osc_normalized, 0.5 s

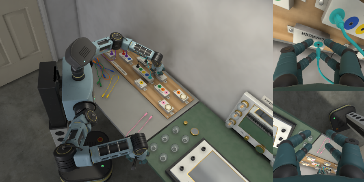R 310 -440 303, 5 13 -99, -92 40 0, 31, tips 19 -24 131, 19 24 131, -19 24 131, -19 -24 131. L 616 312 78, 23 29 -93, -79 62 0, 22, tips 19 19 131, 19 -19 131, -19 -12 130, -19 11 129. Base. Camera 137 -934 1500, 16 60 -79, 98 -17 7

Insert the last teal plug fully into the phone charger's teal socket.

[0.000, 0.000, 0.000, 0.000, 0.000, 0.000, 0.44, 0.000, 0.000, 0.000, 0.000, 0.000, 0.000, 0.000, 0.000, 0.000, 0.000, 0.000, 0.000, 0.020, 0.027, -0.049, 0.000, 0.000, 0.000, 0.61, 0.000, 0.000, 0.000, 0.000, 0.000, 0.000, 0.000, 0.000, 0.000, 0.000, 0.000, 0.000, 0.000, 0.000, 0.000]
